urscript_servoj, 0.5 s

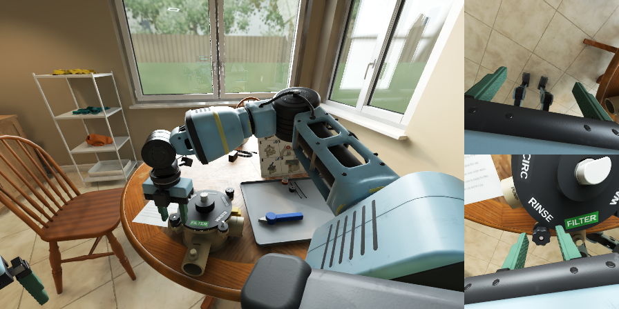R joints -31 131 58 102 106 -76 112, 521 -288 892, 0 0 -100, -91 -42 0, 46. L joints 126 14 -85 84 94 -96 70, 538 30 928, 0 0 -100, 0 -100 0, 110. Torso joints 339. Base. Head -56 27. Camera 187 -76 1270, 50 -74 -45, -83 -56 0
servoj([-0.5386, 2.2902, 1.0074, 1.7867, 1.8416, -1.3288, 1.9555]) # right
rq_move(148) # right
servoj([2.2024, 0.2518, -1.4846, 1.4605, 1.6351, -1.6836, 1.2164]) # left
rq_move(0) # left
set_torso([0.339])
set_base([0.000, 0.000, 0.0000])
set_head([-0.9783, 0.4704])

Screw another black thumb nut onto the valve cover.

servoj([-0.4078, 2.1423, 1.0400, 1.8188, 1.8765, -1.4943, 1.7610]) # right
set_head([-0.9789, 0.4681])
